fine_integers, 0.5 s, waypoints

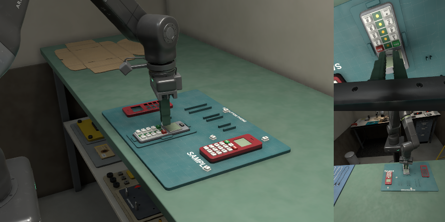R 509 165 49, 0 0 -100, 15 99 0, 12. Base. Camera 197 -777 507, 29 87 -40, 94 -35 -6
50913,16464,4858,2342,31319,-33,1189,0,0,0

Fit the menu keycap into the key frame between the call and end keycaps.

50103,16540,4633,-1182,31381,-35,902,-16,-15,0
